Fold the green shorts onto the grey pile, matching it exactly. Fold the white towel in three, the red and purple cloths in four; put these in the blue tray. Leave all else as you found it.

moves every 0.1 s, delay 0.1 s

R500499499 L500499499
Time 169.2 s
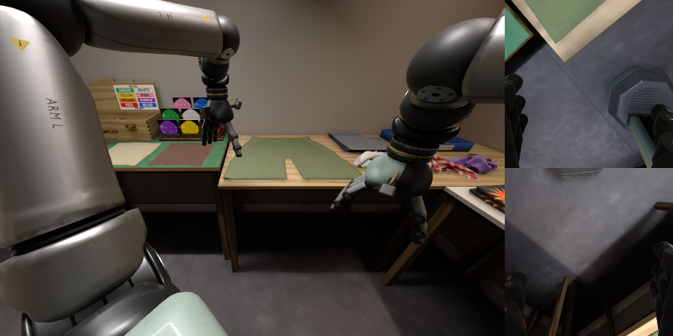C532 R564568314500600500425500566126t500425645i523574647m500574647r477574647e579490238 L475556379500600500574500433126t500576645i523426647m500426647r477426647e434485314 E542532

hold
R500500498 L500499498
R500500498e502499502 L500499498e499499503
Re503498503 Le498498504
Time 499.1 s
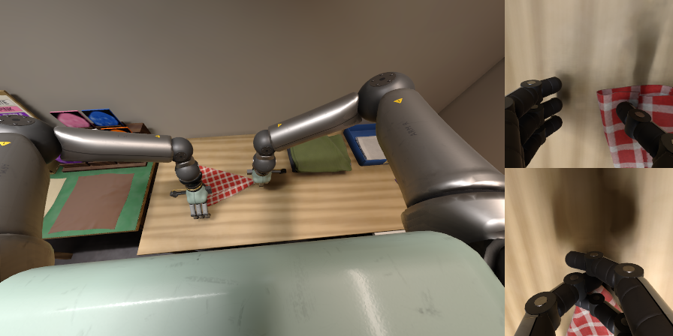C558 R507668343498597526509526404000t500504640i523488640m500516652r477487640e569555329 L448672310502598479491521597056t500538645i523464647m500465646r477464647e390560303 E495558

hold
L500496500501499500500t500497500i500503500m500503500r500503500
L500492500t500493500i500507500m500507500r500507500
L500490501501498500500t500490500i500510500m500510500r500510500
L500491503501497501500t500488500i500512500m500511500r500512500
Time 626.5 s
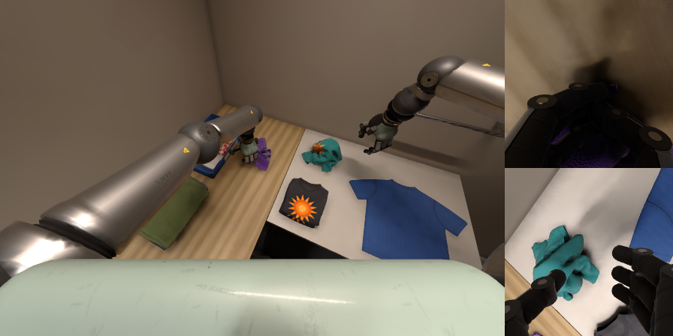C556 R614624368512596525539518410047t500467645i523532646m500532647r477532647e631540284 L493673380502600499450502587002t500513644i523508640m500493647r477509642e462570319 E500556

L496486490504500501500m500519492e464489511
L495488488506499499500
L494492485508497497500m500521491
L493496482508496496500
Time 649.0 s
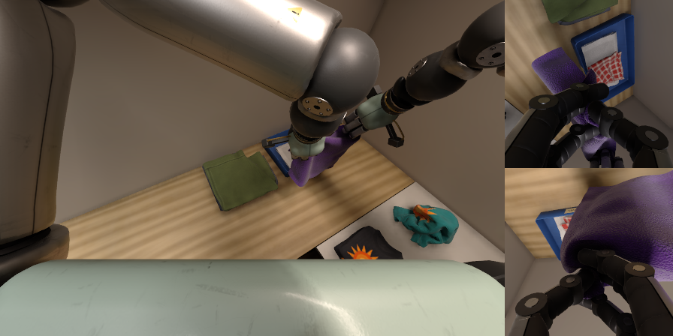C556 R576589350497590544407514466001t500496643i523499645m500515648r477490641e633522272 L533588330519587546489455589000t500508643i523509640m500490649r477509643e453498308 E500556

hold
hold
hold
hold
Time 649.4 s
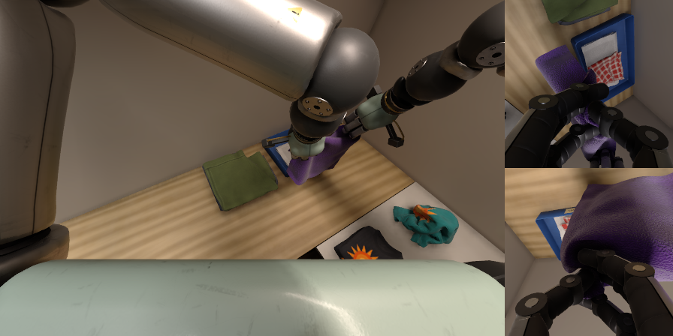C556 R576589350497590544407514466001t500496643i523499645m500515648r477490641e633522272 L533588330519587546489455589000t500508643i523509640m500490649r477509643e453498308 E500556

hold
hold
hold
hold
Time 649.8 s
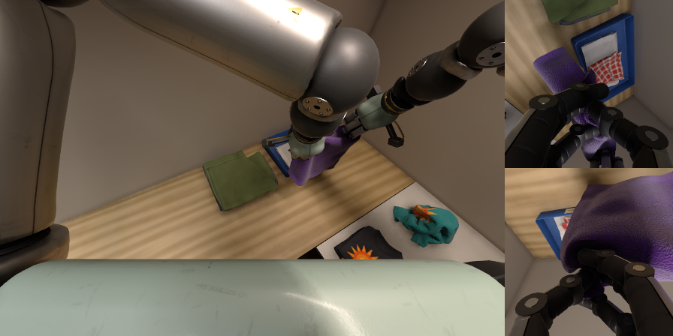C556 R576589350497590544407514466001t500496643i523499645m500515648r477490641e633522272 L533588330519587546489455589000t500508643i523509640m500490649r477509643e453498308 E500556

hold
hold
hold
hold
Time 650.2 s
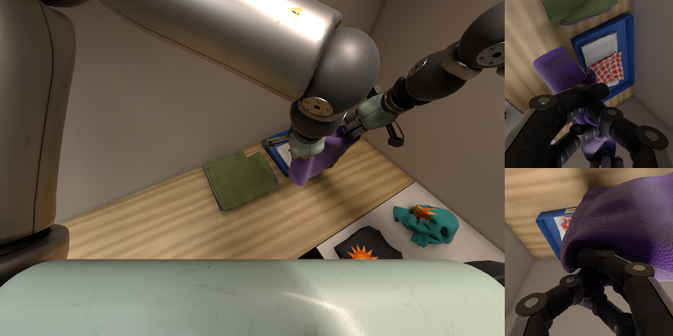C556 R576589350497590544407514466001t500496643i523499645m500515648r477490641e633522272 L533588330519587546489455589000t500508643i523509640m500490649r477509643e453498308 E500556

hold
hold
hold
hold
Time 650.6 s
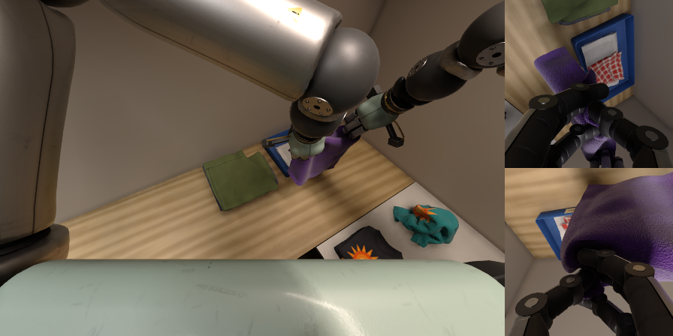C556 R576589350497590544407514466001t500496643i523499645m500515648r477490641e633522272 L533588330519587546489455589000t500508643i523509640m500490649r477509643e453498308 E500556

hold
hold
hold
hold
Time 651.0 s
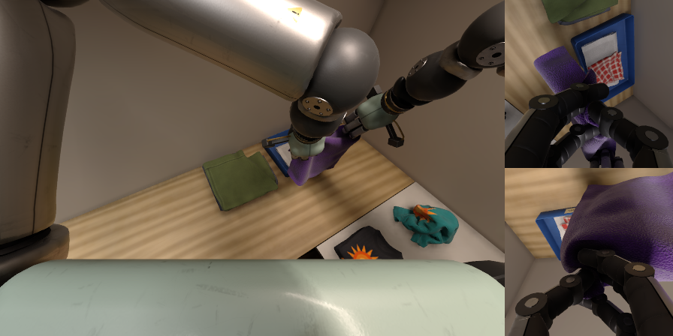C556 R576589350497590544407514466001t500496643i523499645m500515648r477490641e633522272 L533588330519587546489455589000t500508643i523509640m500490649r477509643e453498308 E500556

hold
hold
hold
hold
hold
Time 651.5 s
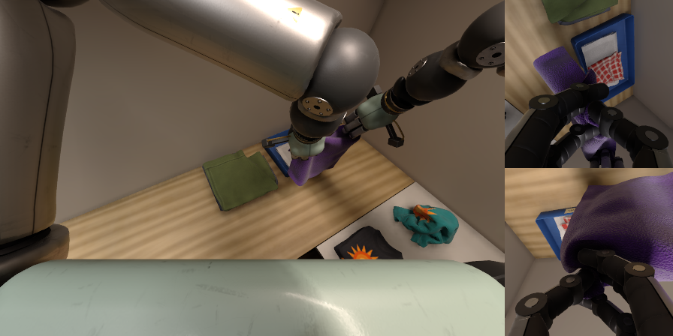C556 R576589350497590544407514466001t500496643i523499645m500515648r477490641e633522272 L533588330519587546489455589000t500508643i523509640m500490649r477509643e453498308 E500556

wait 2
R485498498501500500500 L483499503500499501500
R470498497 L466499507501498501500
R461498497501500500500 L458499509501498501500
R460498497501500501500 L457499510501498502500
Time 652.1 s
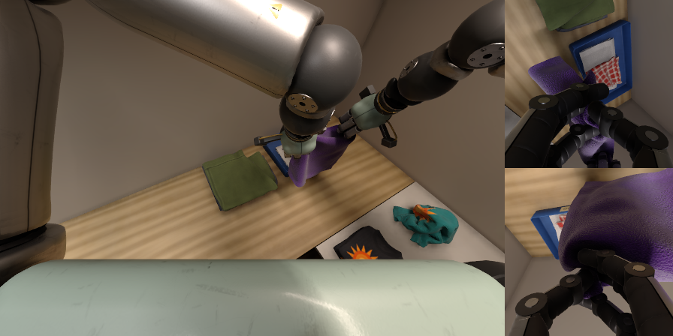C556 R568588349497590544407514466001t500496643i523499645m500515648r477490641e628518278 L524588332517586547488454588000t500508643i523509640m500490649r477508643e443498309 E500556

R462498496502501501500e480484521 L459499509501498502500
R465498495e477483521 L461500509502498502500e469498497
R465498495501500501500e475485522 L461499509502498502500e471490490
R463499496501500501500 L460499509501497502500e471489488
